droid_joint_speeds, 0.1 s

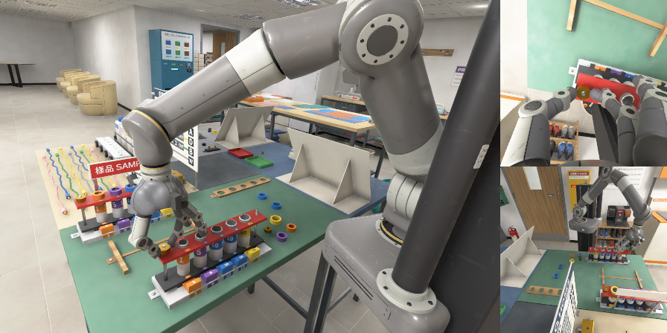R joints -98 37 -37 95 4 68 93, 250 536 941, 2 -4 -100, 54 -84 4, 22, tips 0 -24 176, 30 95 176, 0 21 177, -30 95 176. Torso joints 724. Base. Camera -275 549 1347, 86 -35 -37, -35 -94 8

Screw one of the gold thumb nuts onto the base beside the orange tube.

[-0.42, 0.31, -0.74, -0.05, 0.52, 0.35, 1.61, 0.95, 0.000, -0.050, 0.010, 0.000, 0.000, 0.000, 0.000, 0.070, 0.020, 0.000, 0.000, 0.000, 0.008, 0.000, 0.000, 0.00]
